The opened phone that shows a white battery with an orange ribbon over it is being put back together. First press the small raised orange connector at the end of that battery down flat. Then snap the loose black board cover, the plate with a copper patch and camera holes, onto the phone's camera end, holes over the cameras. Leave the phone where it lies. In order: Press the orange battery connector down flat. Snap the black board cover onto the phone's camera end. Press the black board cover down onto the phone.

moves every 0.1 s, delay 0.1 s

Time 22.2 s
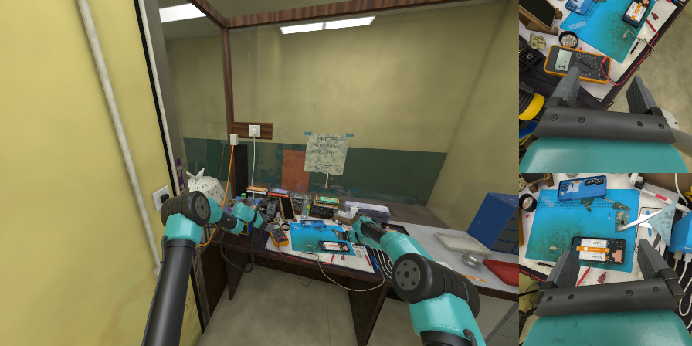C522 R620666437488562578599500515093 L514658448578557524529500404076

hold
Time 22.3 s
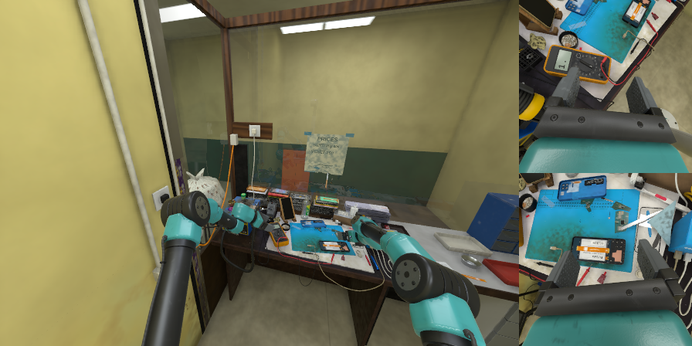C522 R620666437488562578599500515093 L514658448578557524529500404076

done
